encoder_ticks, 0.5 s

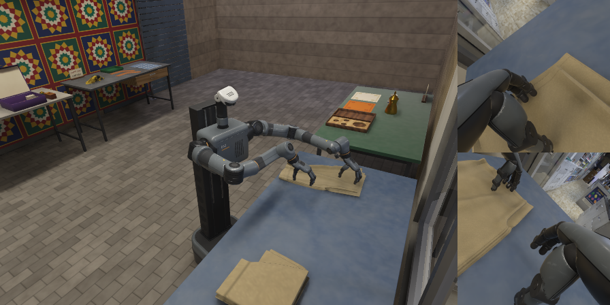R joints 88 22 -79 105 52 -72 77, 482 207 108, -1 1 -100, 86 51 0, 76, tips 17 0 123, 28 92 125, 6 93 124, -17 93 121. L joints 23 69 -17 90 60 -70 34, 603 492 35, -13 -11 -98, -93 -32 16, 76, tips 17 -1 123, 28 -93 125, 6 -93 124, -17 -93 121. Torso joints 547. Base. Camera 1268 -963 1071, -67 55 -49, 65 76 -5
3045,2296,1152,3237,2638,1223,2923,76,17,0,123,28,92,125,6,93,124,-17,93,121,2308,2837,1854,3068,2731,1248,2436,76,17,-1,123,28,-93,125,6,-93,124,-17,-93,121,547,0,0,2048

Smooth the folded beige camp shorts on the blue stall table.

3045,2295,1152,3237,2638,1223,2923,76,17,0,123,27,92,125,6,93,124,-16,92,121,2330,2820,1837,3052,2719,1248,2438,75,17,-1,124,27,-93,125,6,-92,124,-16,-92,121,547,0,0,2048
